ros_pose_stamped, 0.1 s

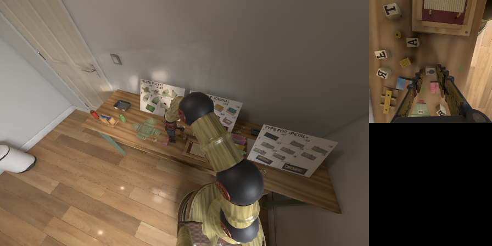R 535 291 36, -1 0 -100, -98 18 1, 36. Base. Camera 52 197 927, 59 0 -81, 1 -100 0
pose: {position: {x: 0.5355, y: 0.2907, z: 0.0362}, orientation: {x: 0.639, y: -0.769, z: -0.001, w: 0.004}}
gripper: {position: 0.0363}
base: {forward: 0.0000, left: 0.0000, turn_left: 0.000}

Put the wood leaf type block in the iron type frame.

pose: {position: {x: 0.5352, y: 0.2906, z: 0.0364}, orientation: {x: 0.639, y: -0.769, z: -0.001, w: 0.003}}
gripper: {position: 0.0262}
base: {forward: 0.0001, left: -0.0001, turn_left: 0.001}
